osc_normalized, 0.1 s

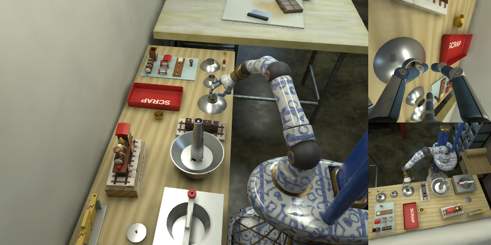R 425 -543 118, 68 3 -74, 66 -47 59, 57, tips 0 -12 147, 11 6 147, -73 42 145. Base. Camera 391 683 1212, 11 -66 -74, -99 -15 -1

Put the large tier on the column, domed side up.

[-0.015, 0.017, -0.031, 0.000, 0.000, 0.000, 0.21, 0.000, 0.000, 0.000, 0.000, 0.000, 0.000, 0.000, 0.000, 0.000, 0.000, 0.000, 0.000]
